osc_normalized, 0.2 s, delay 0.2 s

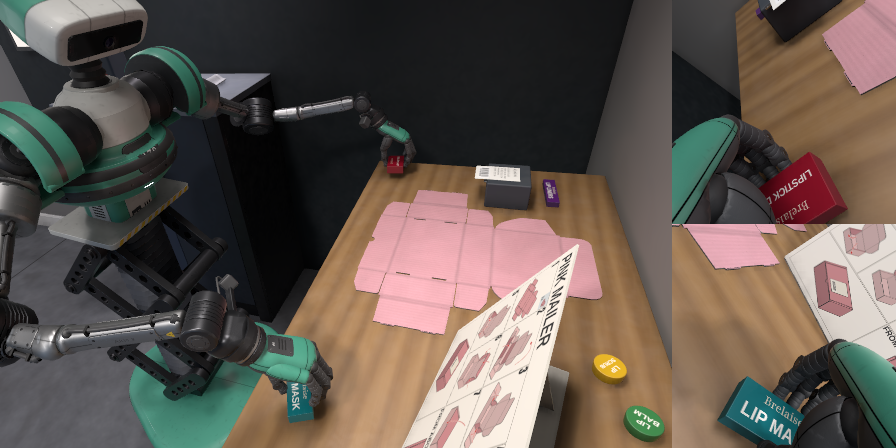R 571 -296 46, 0 0 -100, 89 45 0, 35, tips 16 19 124, 21 68 126, 4 69 125, -13 68 122, -28 65 109. L 560 532 39, 0 0 -100, -99 -14 0, 45, tips 16 -11 125, 21 -71 125, 4 -71 126, -13 -71 122, -27 -66 109. Base. Camera 815 -653 649, -32 76 -57, 94 32 -9

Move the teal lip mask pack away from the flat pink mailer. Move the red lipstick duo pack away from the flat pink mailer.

[0.002, -0.002, -0.025, 0.000, 0.000, 0.000, 0.59, 0.000, 0.000, 0.000, 0.000, 0.000, 0.000, 0.000, 0.000, 0.000, 0.000, 0.000, 0.000, 0.000, 0.000, 0.000, 0.003, -0.003, -0.024, 0.000, 0.000, 0.000, 0.37, 0.000, 0.000, 0.000, 0.000, 0.000, 0.000, 0.000, 0.000, 0.000, 0.000, 0.000, 0.000, 0.000, 0.000, 0.000, 0.000, 0.000, 0.000]
